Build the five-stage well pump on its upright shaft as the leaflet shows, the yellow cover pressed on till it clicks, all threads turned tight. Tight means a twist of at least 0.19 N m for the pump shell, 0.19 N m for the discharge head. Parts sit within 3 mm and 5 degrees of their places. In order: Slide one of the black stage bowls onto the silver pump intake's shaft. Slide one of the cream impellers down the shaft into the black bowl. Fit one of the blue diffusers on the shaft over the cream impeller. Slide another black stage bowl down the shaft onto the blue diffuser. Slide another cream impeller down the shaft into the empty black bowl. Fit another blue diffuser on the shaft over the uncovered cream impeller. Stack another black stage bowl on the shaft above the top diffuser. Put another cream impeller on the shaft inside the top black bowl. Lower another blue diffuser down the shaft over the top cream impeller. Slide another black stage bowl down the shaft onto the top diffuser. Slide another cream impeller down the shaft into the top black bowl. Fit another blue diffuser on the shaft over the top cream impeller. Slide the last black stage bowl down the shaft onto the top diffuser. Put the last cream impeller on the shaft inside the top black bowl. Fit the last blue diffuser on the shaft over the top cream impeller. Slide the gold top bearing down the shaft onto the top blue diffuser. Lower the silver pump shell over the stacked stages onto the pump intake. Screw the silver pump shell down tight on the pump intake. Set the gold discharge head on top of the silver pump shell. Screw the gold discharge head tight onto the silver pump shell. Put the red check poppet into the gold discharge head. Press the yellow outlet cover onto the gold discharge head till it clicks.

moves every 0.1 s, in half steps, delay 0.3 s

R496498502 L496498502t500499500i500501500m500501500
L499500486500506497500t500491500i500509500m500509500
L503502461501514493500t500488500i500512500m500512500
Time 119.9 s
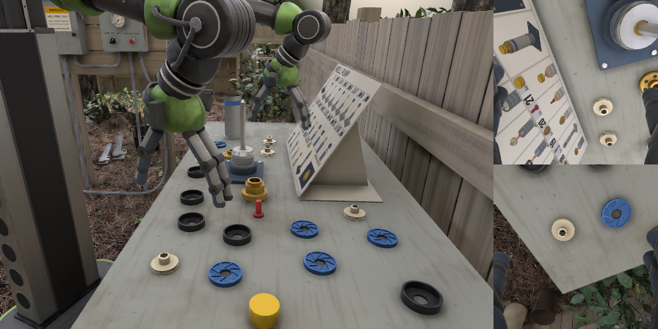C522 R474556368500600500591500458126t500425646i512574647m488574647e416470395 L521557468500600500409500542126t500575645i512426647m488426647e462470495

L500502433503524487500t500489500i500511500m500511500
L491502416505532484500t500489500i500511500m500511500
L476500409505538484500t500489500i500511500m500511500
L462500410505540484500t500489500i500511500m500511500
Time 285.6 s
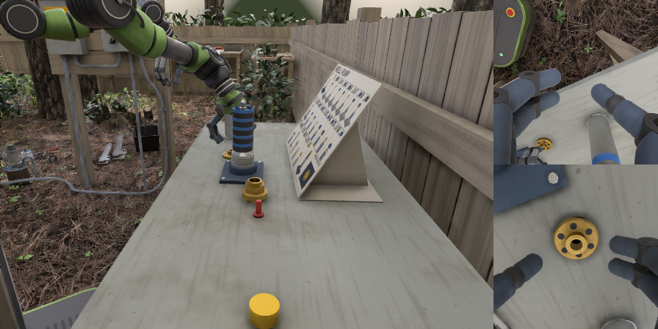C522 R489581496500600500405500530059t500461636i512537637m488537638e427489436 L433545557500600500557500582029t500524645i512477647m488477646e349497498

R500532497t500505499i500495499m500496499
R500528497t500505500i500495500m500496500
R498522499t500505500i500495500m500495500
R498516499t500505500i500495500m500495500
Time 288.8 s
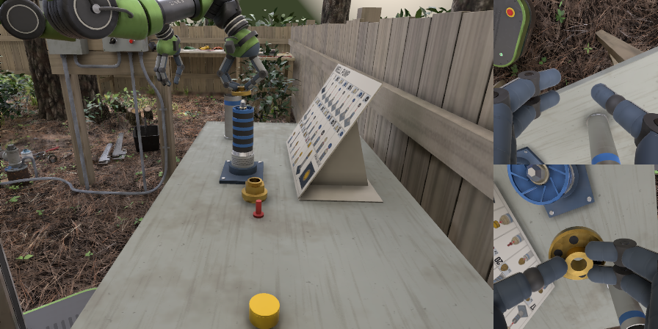C522 R497539480500600500405500530015t500484628i512516631m488517630e422494423 L433545557500600499557500582029t500524645i512477647m488477646e349497498

hold
hold
hold
R494504482500500503500
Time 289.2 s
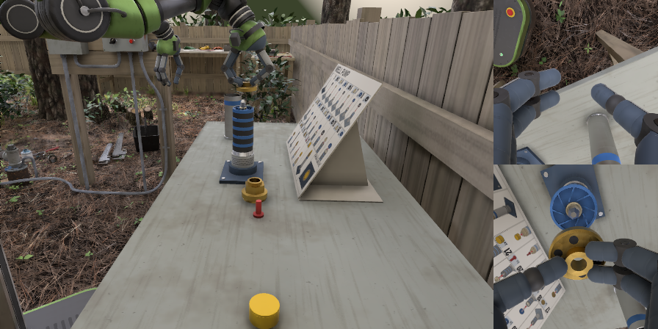C522 R500535470500600500405500530015t500484628i512516631m488517630e421495418 L433545557500600500557500582029t500524645i512477647m488477646e349497498

R488508464
R484512456501500506500
R487512462
R492514475
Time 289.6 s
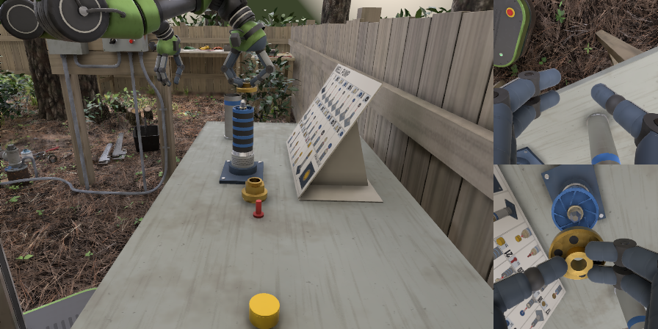C522 R500536469500600500405500530015t500484628i512516631m488517630e420495417 L433545558500600500557500582029t500524645i512477647m488477646e349497498

R494516488
R497524497
R497532500
R498534499
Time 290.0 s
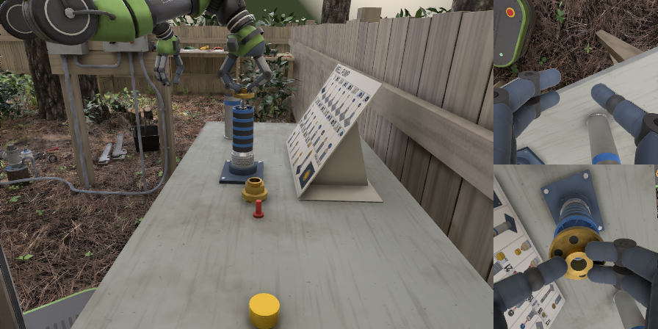C522 R498539463498600500405498530015t500484628i512516631m488517630e417496413 L433545557500600500557500582029t500524645i512477647m488477646e349497498

R498528499
R498516499
hold
hold
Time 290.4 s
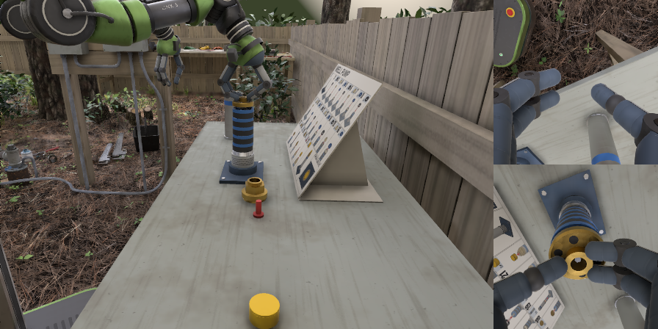C522 R498544463498600500405498530015t500484629i512516631m488517630e417496413 L433545557500600500557500582029t500524645i512477647m488477646e349497498

Rt500504498i500495497m500495498
R498500499t500501499i500498499m500498499
R498498499t500499500i500501500m500501500
R498492499t500498500i500502500m500502500
R498470499t500497500i500504500m500504500
R498448499t500496500i500505500m500505500
R498452499t500492501i500507500m500506500
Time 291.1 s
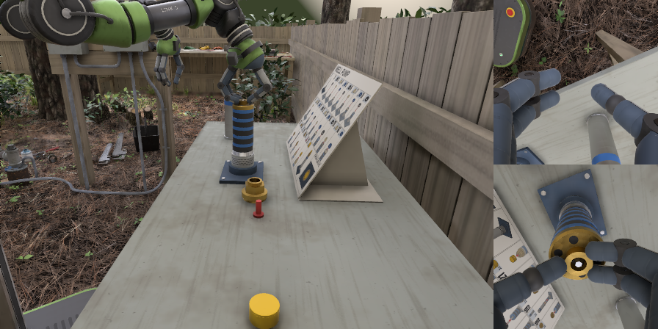C522 R498545463498600500405498530017t500483628i512517631m488517630e416496413 L433545557500600500557500582029t500524645i512477647m488477646e349497498

Rm500505500
hold
Rt500498500
R498498499
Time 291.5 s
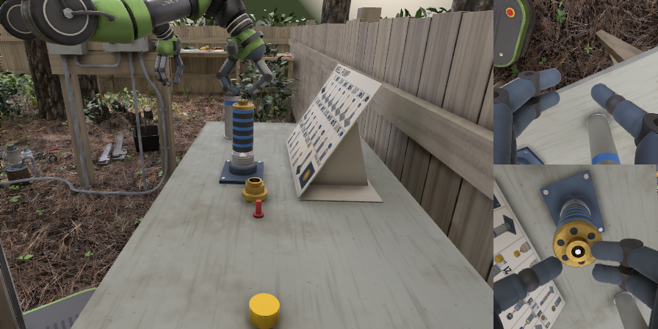C522 R498540463498600500405498530024t500480629i512521631m488521631e417496413 L433545557500600500557500582029t500524645i512477647m488477646e349497498

Rt500499500
Rt500493507i500506506m500506506
Rt500478515i500521514m500521514
Rt500462516i500537516m500537516
Rt500463509i500540509m500540509
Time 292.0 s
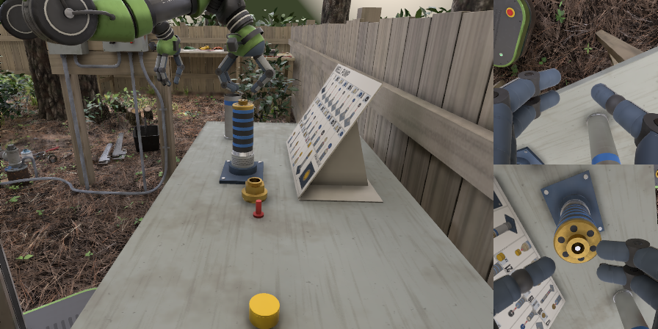C522 R498538463498600500405498530035t500473630i512526631m488526631e417496413 L433545557500600500557500582029t500524645i512477647m488477646e349497498

hold
Rt500487499i500512499m500512499
Rt500494499
hold
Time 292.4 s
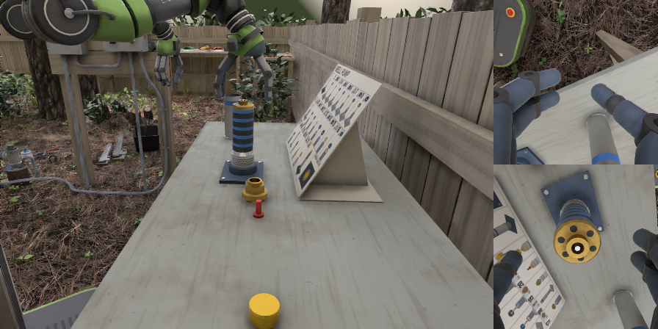C522 R498538463498600500405498530117t500434647i512567648m488567648e417496413 L433545557500600500557500582029t500524645i512477647m488477646e349497498

R498496499t500504500i500496500m500496500
R498488499t500512500i500488500m500488500
R497480503500498500500
R495474525500492500500t500510499i500490499m500490499
R493474551500484500500t500511499i500490499m500490499
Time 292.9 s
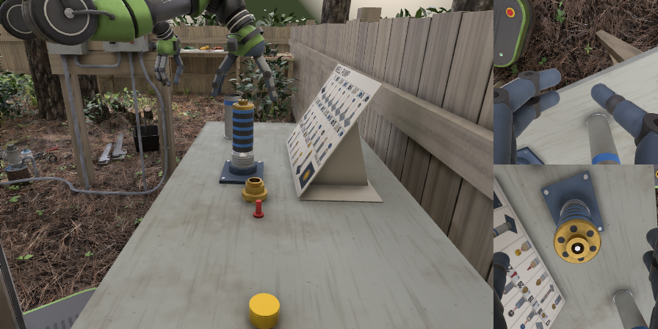C522 R498538463498600500405498530126t500426646i512572647m488572647e417496413 L433545557500600500557500582029t500524645i512477647m488477646e349497498

R489486584500474500500t500511500i500489500m500489500
R486500610500464500500t500503500i500498500m500498500
R485512624501460498500t500508501i500494501m500494501
R482516630501458498500t500502500i500499500m500499500
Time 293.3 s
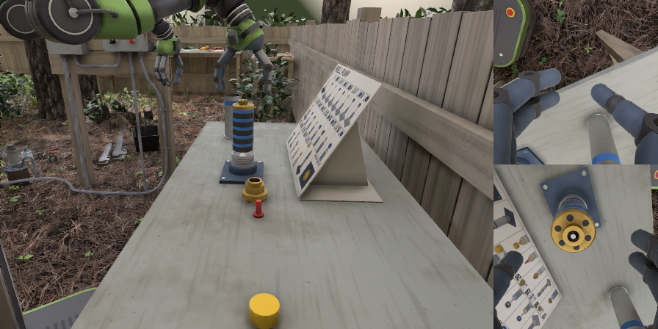C522 R498534467498600500403498526099t500441645i512558647m488558647e419496415 L433545557500600500557500582029t500524645i512477647m488477646e349497498

R482518630501458498500t500507500i500495500m500494500
R482518630501458498500t500501500i500498500m500498500
R482516630503458500500t500504500i500497500m500497500
R484514631504456498500t500498500i500499500m500500499
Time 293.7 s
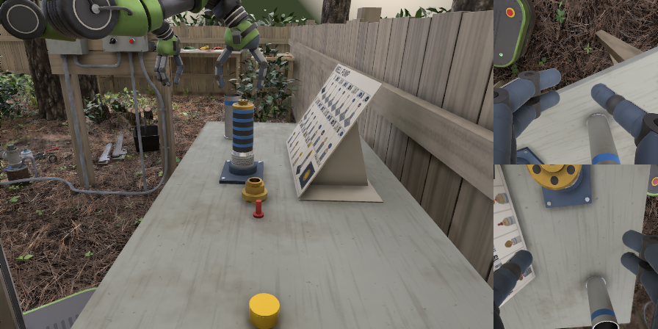C522 R495536487498600499400498504085t500449646i512551647m488551647e423494424 L433545557500600500557500582029t500524645i512477647m488477646e349497498

R483512633504456498500m500500499
R484512631503458500500m500501500
R482514630503458500500
R485516624503460500500
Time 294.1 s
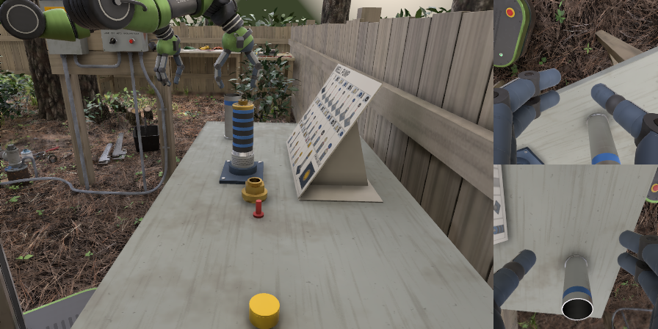C522 R493539507499600498402498481079t500452646i512549647m488548647e427489436 L433545557500600500557500582029t500524645i512477647m488477646e349497498

R487524605504464498500
R489528581503474500500
R493522546503484500500
R498510519
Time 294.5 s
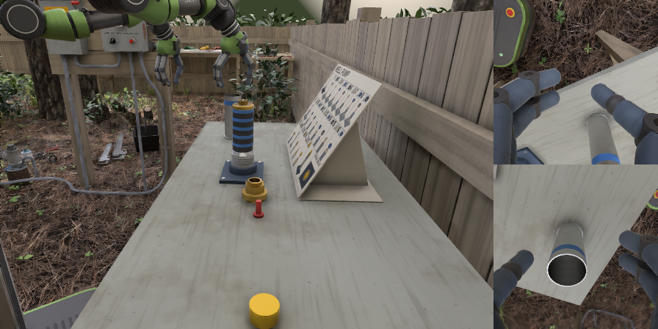C522 R490542534499600499411499454082t500450646i512549647m488549647e432481450 L433545558500600500557500582029t500524645i512477647m488477646e349497498

hold
hold
hold
hold
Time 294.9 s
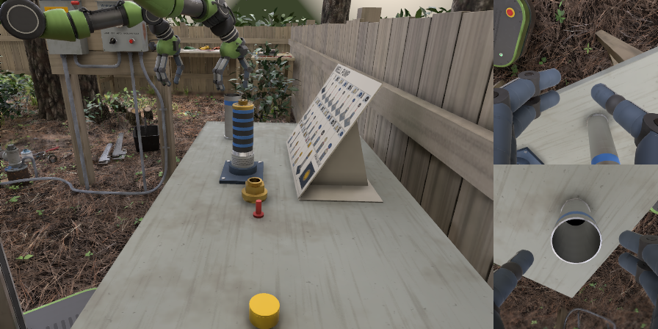C522 R488546545500600500418499443082t500450646i512549647m488549647e435474459 L433545558500600500557500582029t500524645i512477647m488477646e349497498

hold
hold
hold
hold
